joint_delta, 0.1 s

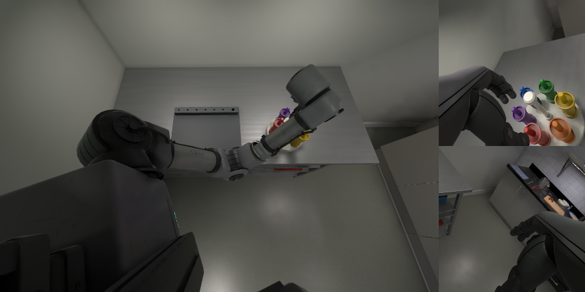R joints -9 120 130 72 -39 61, 486 -386 1225, 0 0 -100, 100 0 0, 96, tips 15 -12 123, 26 105 124, 5 106 125, -16 106 122, -40 102 103. L joints 38 -11 104 -26 -105 13, 576 253 1135, 1 0 -100, -92 -40 -1, 60, tips 15 -10 124, 24 -84 125, 5 -84 125, -11 -40 66, -27 -38 59. Torso joints 766. Base. Head 69 69. Camera 180 52 1613, 13 34 -93, 93 -36 0

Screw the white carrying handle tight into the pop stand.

R500500500499500500500 L477474592462439452501t500500500i500500500m500500500r500500500l500500500 B500500500
